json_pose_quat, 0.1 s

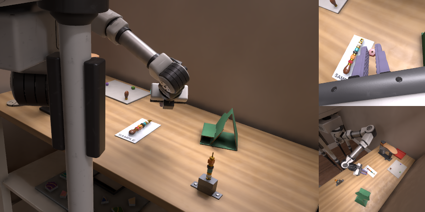R 649 -190 127, 71 22 -66, 30 -95 0, 14. Base. Camera -351 -400 572, 89 20 -41, 26 -96 9
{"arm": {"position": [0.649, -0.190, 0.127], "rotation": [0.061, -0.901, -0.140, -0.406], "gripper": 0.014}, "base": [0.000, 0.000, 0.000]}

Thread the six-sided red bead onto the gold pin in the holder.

{"arm": {"position": [0.605, -0.228, 0.131], "rotation": [0.022, -0.911, -0.062, -0.407], "gripper": 0.000}}
